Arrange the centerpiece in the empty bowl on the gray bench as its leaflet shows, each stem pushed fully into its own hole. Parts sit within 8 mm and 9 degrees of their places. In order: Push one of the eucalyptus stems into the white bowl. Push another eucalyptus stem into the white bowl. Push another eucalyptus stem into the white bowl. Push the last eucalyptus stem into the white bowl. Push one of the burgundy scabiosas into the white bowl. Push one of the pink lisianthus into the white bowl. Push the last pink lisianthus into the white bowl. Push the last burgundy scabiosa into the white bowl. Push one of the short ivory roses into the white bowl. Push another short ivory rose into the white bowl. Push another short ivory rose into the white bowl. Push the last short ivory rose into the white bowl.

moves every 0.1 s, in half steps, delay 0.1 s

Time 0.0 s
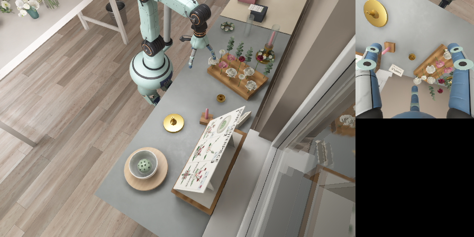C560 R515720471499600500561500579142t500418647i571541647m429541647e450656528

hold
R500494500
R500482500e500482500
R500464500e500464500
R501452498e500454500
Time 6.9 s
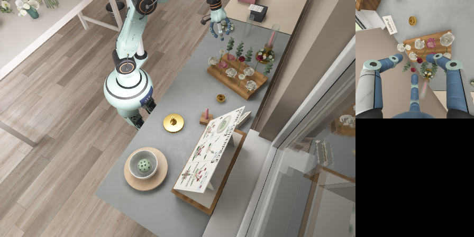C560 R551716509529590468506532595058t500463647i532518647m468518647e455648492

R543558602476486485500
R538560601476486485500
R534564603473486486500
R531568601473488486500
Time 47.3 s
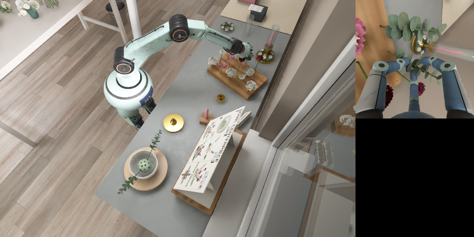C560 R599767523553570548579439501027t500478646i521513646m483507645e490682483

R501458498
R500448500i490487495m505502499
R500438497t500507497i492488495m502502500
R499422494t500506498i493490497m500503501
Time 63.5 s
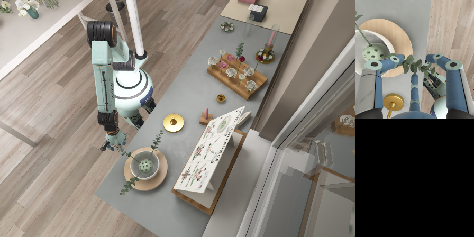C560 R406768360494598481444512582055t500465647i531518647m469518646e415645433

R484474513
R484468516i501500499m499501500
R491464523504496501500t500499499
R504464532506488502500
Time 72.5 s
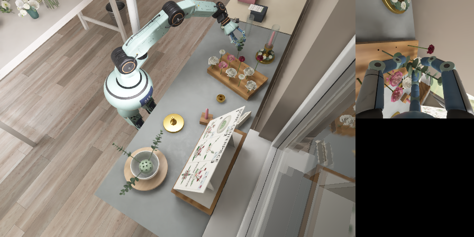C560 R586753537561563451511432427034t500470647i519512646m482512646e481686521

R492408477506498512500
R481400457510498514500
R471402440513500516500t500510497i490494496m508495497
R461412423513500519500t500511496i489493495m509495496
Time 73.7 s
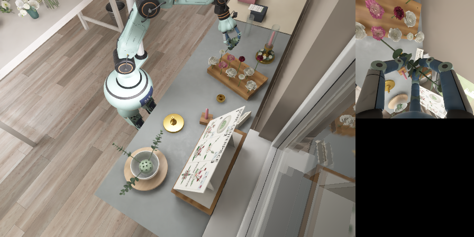C560 R560716487534590472533461414024t500475645i515510645m486510645e457647485

R442498388509500519500
R443504391508500516500i492495496
R443506391508500516500
R441508389508500516500
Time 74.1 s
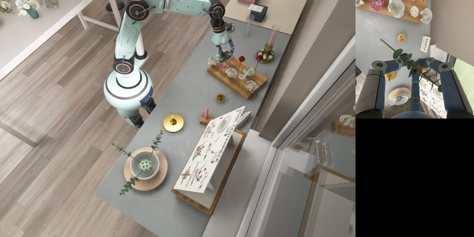C560 R545717460521596480538473412024t500476645i515511645m486511645e446642473

R443510391507500515500
R442512388505500513500
R441516389505500513500
R442516392505500513500
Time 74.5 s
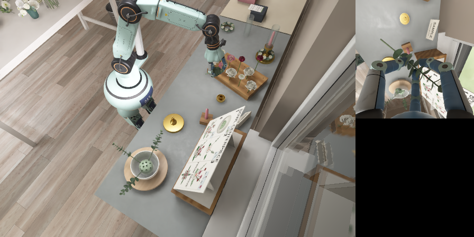C560 R534719438513598485541481411024t500476645i515511645m486511645e443641468

R442518392503502512500
R441520389503502512500
R443522391503500510500
R443522393501500508500
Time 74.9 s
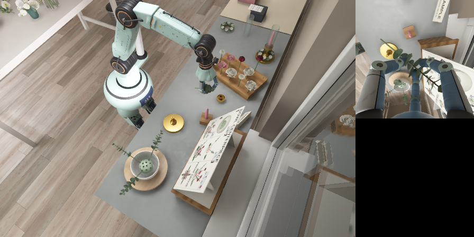C560 R519724412504599490542489410024t500476645i515511645m486511645e442642459

R442524392500500510500
R442526392500500510500
R441526389501500508500
R442526392500500507500i491496496
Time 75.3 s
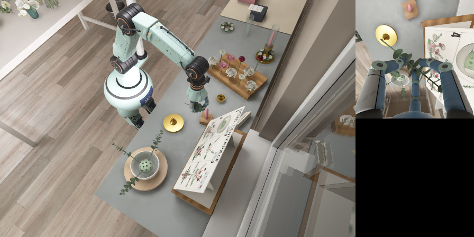C560 R508728391498600492542493410024t500476645i515511645m486511645e444645451

R442528395497500508500
R441530394497500508500
R441530394498500506500
R442532395498502506500
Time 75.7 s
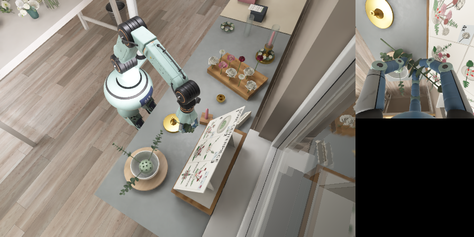C560 R493735365493599492543496410024t500476645i515511645m486511645e445652436

R444532396498502506500
R446532400497500505500
R449530410495500504500
R454526423495500504500
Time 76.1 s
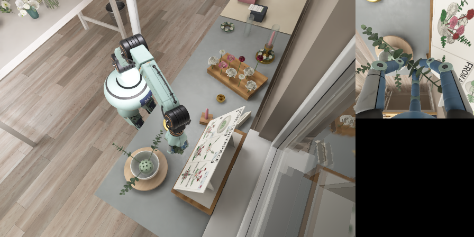C560 R481742343490599492542497409024t500476645i515512645m486511645e445662422

R460524432
R469522444496500502500
R477518457t500506497m506495497
R484512471t500504499i494497498m504496499
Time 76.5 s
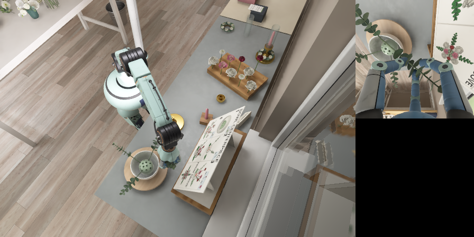C560 R474747330488599490542496409024t500476645i515512645m486511645e444669413

R488510482499500502500m504496498
R492506487496500502500i495497498
R494506491
R496504495
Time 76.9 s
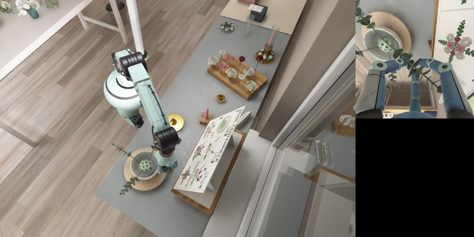C560 R472749327487599489542495410025t500476646i514511645m485511645e444671412

R497504498
hold
hold
R500500500
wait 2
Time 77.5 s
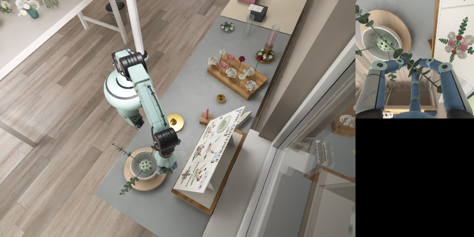C560 R471749326487598488542495410025t500476646i515511645m485511645e443671411

R506510495500494503500
R514518490501486506500
R519526487500480507500
R519532487500480507500
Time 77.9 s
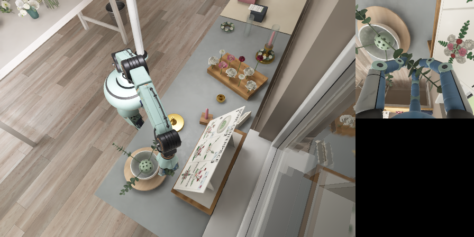C560 R474753325485598488551497414025t500476646i515511645m485511645e446675409

R516532487501480508500
R513532489501480508500
R507530493501482506500
R502526497499486504500
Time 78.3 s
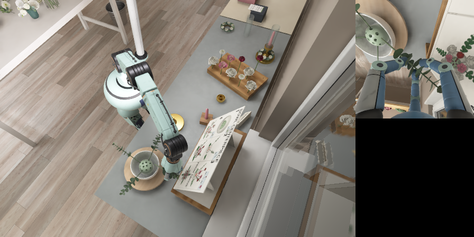C560 R476760322481597486563501422025t500476646i515511645m485511645e449681407

R497524500499490504500
R495520504499492502500
R492516504500494500500
R489510505
